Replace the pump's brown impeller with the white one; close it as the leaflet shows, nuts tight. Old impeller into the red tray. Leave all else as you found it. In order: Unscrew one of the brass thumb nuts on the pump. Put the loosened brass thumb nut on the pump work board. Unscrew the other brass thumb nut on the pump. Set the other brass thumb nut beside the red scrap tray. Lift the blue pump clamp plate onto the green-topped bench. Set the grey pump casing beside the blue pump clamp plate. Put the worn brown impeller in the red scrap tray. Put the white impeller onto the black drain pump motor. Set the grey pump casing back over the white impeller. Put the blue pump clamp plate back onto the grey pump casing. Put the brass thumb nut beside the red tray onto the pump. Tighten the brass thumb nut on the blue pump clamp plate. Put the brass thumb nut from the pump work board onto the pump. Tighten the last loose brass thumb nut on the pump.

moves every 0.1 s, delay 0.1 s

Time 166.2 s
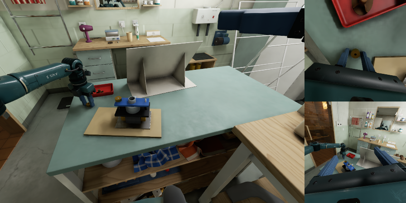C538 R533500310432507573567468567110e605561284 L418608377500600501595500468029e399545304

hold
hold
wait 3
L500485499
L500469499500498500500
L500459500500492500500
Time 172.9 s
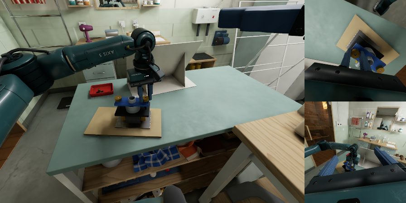C538 R533499310432507573567468567110e605560284 L494578350500600500401500487025e427534317

L500503500500560500500
L499503500500559500500e499500500
L499502500501555500500
L499502500501534500500
L499502500500512501500
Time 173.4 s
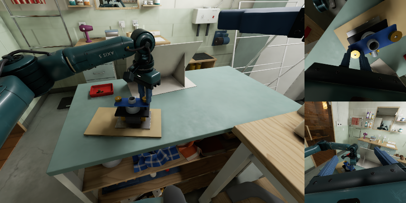C538 R533500310432507573567468567110e605561284 L494578350500600501439500579025e426535317

hold
hold
L499502500500494500510
L499502500500484500509
L499502500500468500500
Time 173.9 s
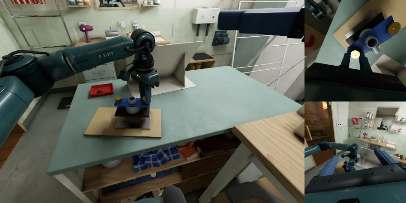C538 R533500310432507573567468567110e605561284 L494579349500600501437500578031e426535317

L500500500500453500500
L501500500499448500500
L501500500499446500500
L500500500500446500500
L500499500500446500500
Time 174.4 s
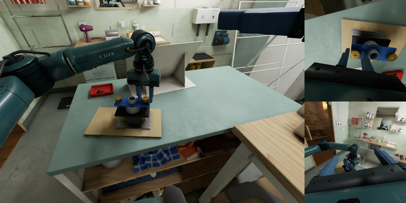C538 R533500310432507573567468567110e605561284 L494579349499600500400499498034e427535317

L500499500500446499500e498496499
L500500500500446499500
L500500500500445500500
L500500500499445500500
L500500500499446500500
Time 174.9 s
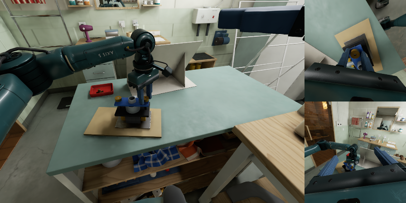C538 R533499310432507573567468567110e605560284 L494579349499600501451500413034e427533316

L500500500500446500500
L500500500500447500500
L500500500500446499500
L500500500500445499500
L500499500500445500500e499495499
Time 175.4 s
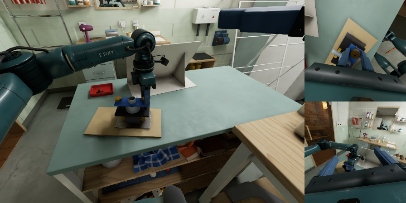C538 R533500310432507573567468567110e605560284 L494579349500600500549500413034e426532316

L500499500500446500500
L500500500500447500500
L500500500499446500500
L500500500499445500500
L500500500500446500500
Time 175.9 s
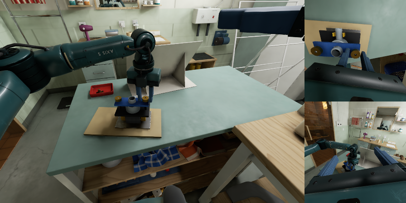C538 R533500310432507573567468567110e605560284 L494578350500600500600500498034e426531316

L500500500500446500500
L500500500500446500500
L500500500500450500500e500494499
L500499500500469499500
L500499500
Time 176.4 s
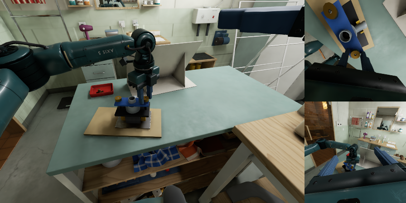C538 R533499310432507573567468567110e605560284 L494578350499600501559500581034e426528316

L500500500500498500500
hold
hold
L500500500500507500466
L500500500500517500500
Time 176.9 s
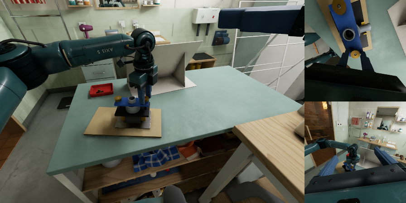C538 R533499310432507573567468567110e605560284 L494578350500600501556500583034e426529316

L500500500500532500500
L500500500500546500500
L500500500500553500500
L500500500500554501500
L500500500501554501500
